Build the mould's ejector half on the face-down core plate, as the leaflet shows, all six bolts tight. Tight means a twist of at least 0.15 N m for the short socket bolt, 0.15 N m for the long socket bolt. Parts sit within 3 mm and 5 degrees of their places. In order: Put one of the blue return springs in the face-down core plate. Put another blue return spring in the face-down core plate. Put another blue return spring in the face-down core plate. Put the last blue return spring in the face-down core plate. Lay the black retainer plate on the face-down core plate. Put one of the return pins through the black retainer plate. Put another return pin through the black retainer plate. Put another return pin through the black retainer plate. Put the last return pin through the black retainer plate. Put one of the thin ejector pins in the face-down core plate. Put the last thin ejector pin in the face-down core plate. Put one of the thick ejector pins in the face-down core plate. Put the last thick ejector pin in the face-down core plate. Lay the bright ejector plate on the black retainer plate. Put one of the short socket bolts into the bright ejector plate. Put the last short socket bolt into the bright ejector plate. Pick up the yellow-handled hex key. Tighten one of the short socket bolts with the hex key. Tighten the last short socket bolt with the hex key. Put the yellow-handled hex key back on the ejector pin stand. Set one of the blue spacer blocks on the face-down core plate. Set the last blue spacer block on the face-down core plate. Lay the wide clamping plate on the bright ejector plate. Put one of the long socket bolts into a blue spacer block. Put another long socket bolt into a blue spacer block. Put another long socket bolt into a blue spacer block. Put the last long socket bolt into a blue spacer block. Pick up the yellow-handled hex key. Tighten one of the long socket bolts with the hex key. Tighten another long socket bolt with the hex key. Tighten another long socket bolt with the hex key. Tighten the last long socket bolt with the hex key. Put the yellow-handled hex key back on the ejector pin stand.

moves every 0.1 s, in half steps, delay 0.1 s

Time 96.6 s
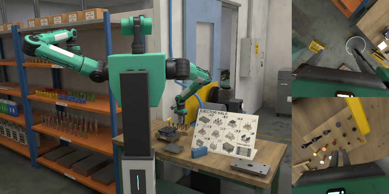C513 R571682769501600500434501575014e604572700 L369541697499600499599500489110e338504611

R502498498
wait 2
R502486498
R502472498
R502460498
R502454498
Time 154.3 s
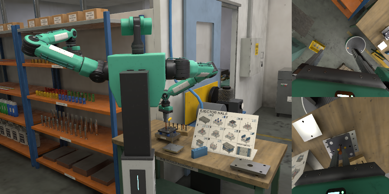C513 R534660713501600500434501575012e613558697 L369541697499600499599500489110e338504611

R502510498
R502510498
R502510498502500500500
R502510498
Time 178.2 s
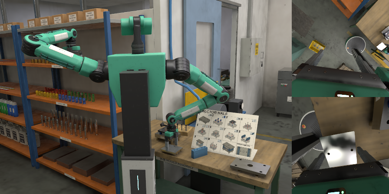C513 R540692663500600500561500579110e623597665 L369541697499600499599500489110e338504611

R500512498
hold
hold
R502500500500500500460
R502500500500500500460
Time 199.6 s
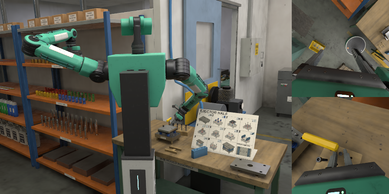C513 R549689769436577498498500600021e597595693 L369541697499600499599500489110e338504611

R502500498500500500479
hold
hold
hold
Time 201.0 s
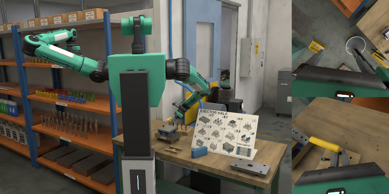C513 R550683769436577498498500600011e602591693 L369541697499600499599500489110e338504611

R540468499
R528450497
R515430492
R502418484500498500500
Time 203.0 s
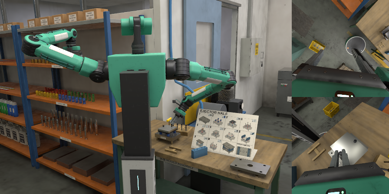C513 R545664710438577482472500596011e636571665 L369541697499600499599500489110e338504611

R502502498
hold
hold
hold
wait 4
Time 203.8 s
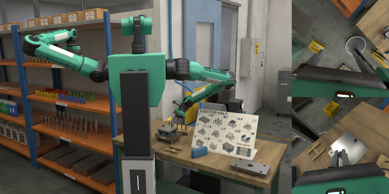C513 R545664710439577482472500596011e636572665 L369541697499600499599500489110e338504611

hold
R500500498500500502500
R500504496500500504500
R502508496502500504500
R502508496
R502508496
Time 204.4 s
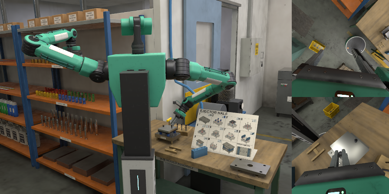C513 R545665709437576483472499596011e636573665 L369541697499600499599500489110e338504611

R500508498
R500510500
R500510500
R502508498
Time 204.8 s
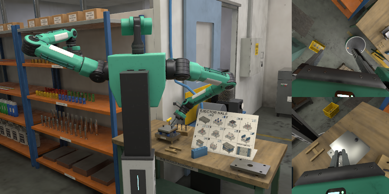C513 R545668709437576483472498596011e635575665 L369541697499600499599500489110e338504611

R502508498
R500508498
hold
hold
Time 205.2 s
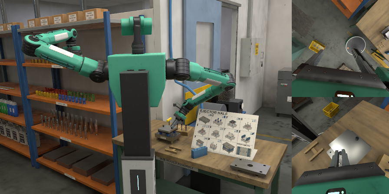C513 R545670709437576483472499596010e635575665 L369541697499600499599500489110e338504611

hold
R500498498
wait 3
R500498498500500500510
hold
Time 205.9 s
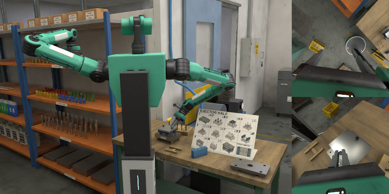C513 R545670709437576483472499596011e635575665 L369541697499600499599500489110e338504611

hold
hold
R502500498
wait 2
R500480500
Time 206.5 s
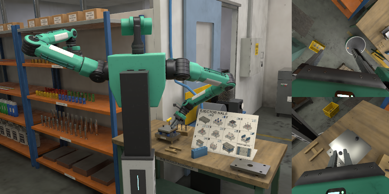C513 R545670709437576483472499596021e635575665 L369541697499600499599500489110e338504611

R500462502498502498500
R501458508491512493500
R500464518484522488506
R499478524482526486500
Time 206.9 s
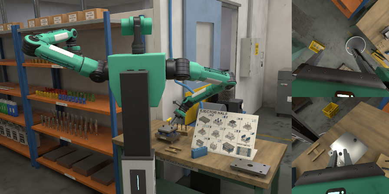C513 R545664710438577483476502597021e636572665 L369541697499600499599500489110e338504611

R499492524482528484500
R501500524482528484500
R501498526484530484500
R501500526484530484500
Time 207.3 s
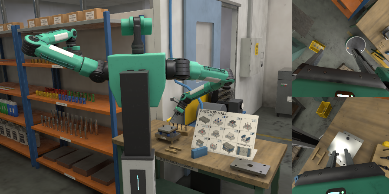C513 R545661716444581484497517598027e634568670 L369541697499600499599500489110e338504611

R501498524484530484500e484480532
R501498524484530484500
R501498526486530485500
R501500526486530485500
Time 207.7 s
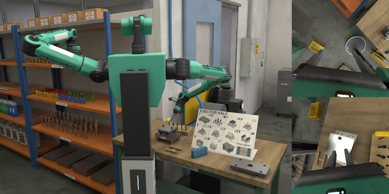C513 R545661722451586486523528593027e631565677 L369541697499600499599500489110e338504611

R501500526488532483500
R501498524488532483500
R501498524488532485500
R501498524488532487500
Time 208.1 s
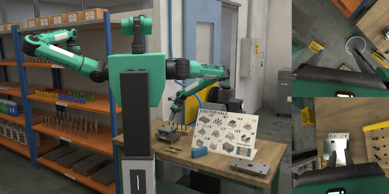C513 R545661728458590488548533582027e627562682 L369541697499600499599500489110e338504611

R503498524490532485500
R503498526490532485500
R501500524490534487500e475484529
R501498526492534487500
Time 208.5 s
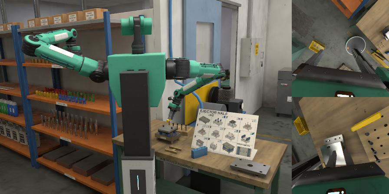C513 R545661734465593490569533565027e623559687 L369541697499600499599500489110e338504611

R501496526492534487500
R501498524492534487500
R501500524494534487500
R503498524494534487500
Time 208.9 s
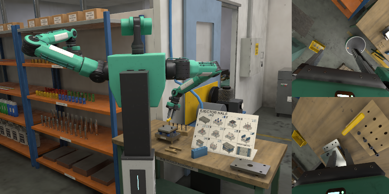C513 R545661740472596492586528542027e618556693 L369541697499600499599500489110e338504611

R503498526494534487500
R501498526494536487500
R501498524497536488500
R503498524499536488500
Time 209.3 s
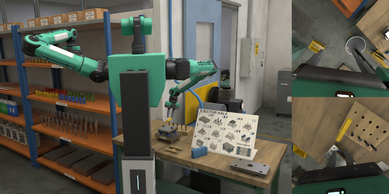C513 R545661746481598494597520516027e612554698 L369541697499600499599500489110e338504611

R503498524499534488500
R503496526499534488500
R501496526499536488500
R501498524499536488500e466488522
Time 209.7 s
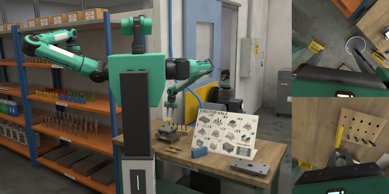C513 R545661752488599497599511489027e607552702 L369541697499600499599500489110e338504611

R501498524501534488500
R501500526503536490500
R503506522503534490500e477514513
R504514516501522492500e487532506
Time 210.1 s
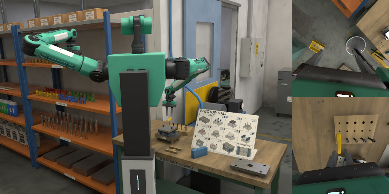C513 R545661758496600499593503463027e601550706 L369541697499600499599500489110e338504611

R503520508500512496500e490534503
R502516502
R500508498502502500500
hold
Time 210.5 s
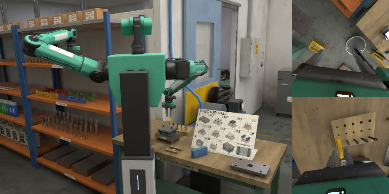C513 R545665761500600499588499452027e599555707 L369541697499600499599500489110e338504611

R502500498
hold
hold
R502498498
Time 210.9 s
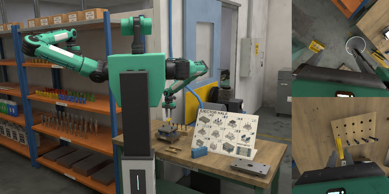C513 R545665761501600500588500452027e598556707 L369541697500600499599500489110e338504611

hold
hold
R502508500
R502520502
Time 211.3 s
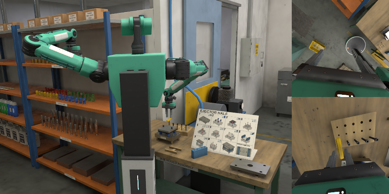C513 R545666761501600500588500452027e598556707 L369541697500600499599500489110e338504611

R502530502
R502534500
R502536498
R502534498
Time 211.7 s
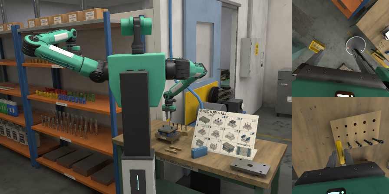C513 R545672762501600500588500452027e596560707 L369541697499600499599500489110e338504611

R502536496
R502534498
R502530498
R502524500
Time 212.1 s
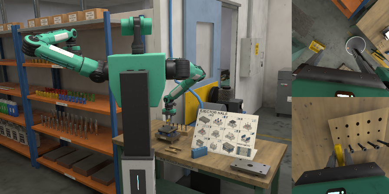C513 R545680762501600500588499452027e594566708 L369541697499600499599500489110e338504611

R502514498
R502502498
hold
R502498498500500500473
R502498498
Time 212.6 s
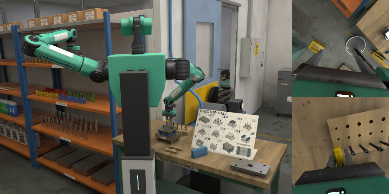C513 R545683762501600500588500452027e593568707 L369541697499600499599500489110e338504611

hold
hold
hold
hold
R500486498
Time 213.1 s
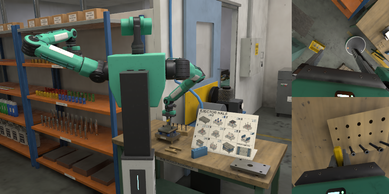C513 R546683762501600500588499452015e593568708 L369541697499600499599500489110e338504611

R502472498
R502460498
R502456496500498500500
R501444494500490500500e512458501
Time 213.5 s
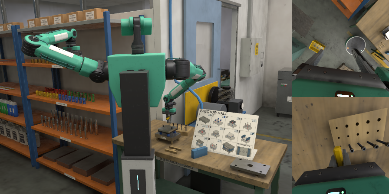C513 R545677762501600500588499452015e595565707 L369541697500600499599500489110e338504611

R499438490500476500500
R496450482500448500500
R495470474498424500500
R493482471498410500500
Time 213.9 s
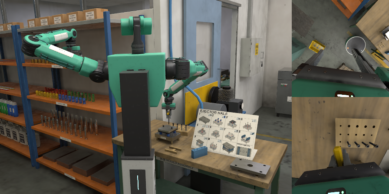C513 R545666759501600500598499479015e598556707 L369541697500600499599500489110e338504611

R491484471500406500500
R491484471500404500500e504486500
R491484471500404500500e504484500
R491484471500406502500e506484497
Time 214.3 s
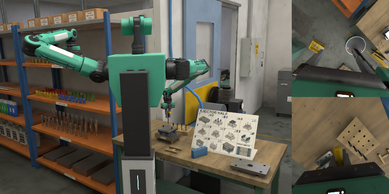C513 R542663753501600500588499548015e600553706 L369541697499600499599500489110e338504611

R492484469500404502500
R492486469500406500500
R492486469500406500500
R491484471500404500500
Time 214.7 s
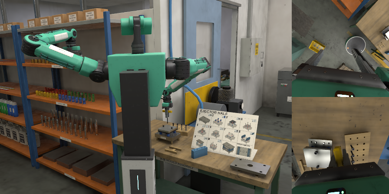C513 R540660747500600500534499594015e602550705 L369541697499600499599500489110e338504611

R491484471498406500500e498482502
R491484471498404500500
R491484471500404500500e511504493
R492484469500406500500e515512490
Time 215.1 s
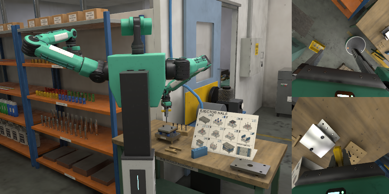C513 R537657741500600500463500593015e603546705 L369541697500600499599500489110e338504611

R494486468500406500500
R493484471500404500500
R491486471500406500500
R489484471500406500500e496480502
